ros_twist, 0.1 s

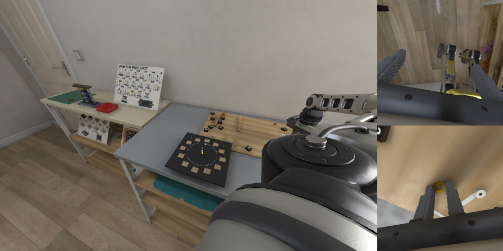R 17 -732 20, 0 0 -100, 91 -42 0, 20. L 360 280 317, 0 0 -100, 0 -100 0, 110. Base. Head -49 34. Camera 98 -66 427, 54 -62 -57, -75 -66 0

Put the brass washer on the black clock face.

right_twist: {linear: {x: 0.000, y: 0.000, z: 0.000}, angular: {x: 0.00, y: 0.00, z: 0.00}}
right_gripper: {position: 0.000}
left_twist: {linear: {x: 0.000, y: 0.000, z: 0.000}, angular: {x: 0.00, y: 0.00, z: 0.00}}
left_gripper: {position: 0.110}
cmd_vel: {linear: {x: 0.000, y: 0.000}, angular: {z: 0.00}}
head: {pan: 0.00, tilt: 0.00}
